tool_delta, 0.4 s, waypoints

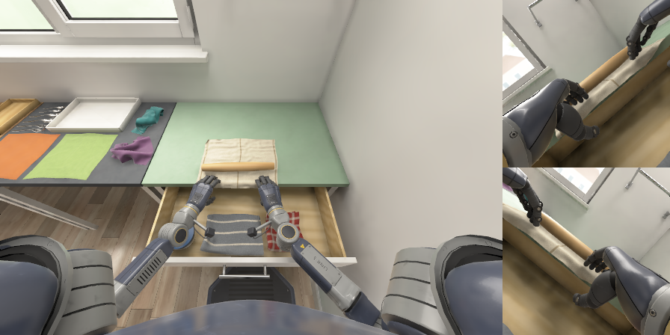R 38 633 334, -17 77 62, -21 -64 74, 63, tips 15 8 124, 21 85 126, 4 86 125, -13 86 121, -27 85 110. L -152 633 336, 22 76 60, -27 64 -72, 61, tips 15 -9 125, 21 -85 125, 4 -85 126, -13 -86 121, -27 -88 109. Base. Head 0 54. Camera 1427, 0 81 58, 100 0 0

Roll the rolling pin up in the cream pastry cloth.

R500499503497500500495t500505500i500497500m500498500r500498500l500501499 L501500501503500500498t500498500i500501500m500502500r500502500l500502500 B500500500
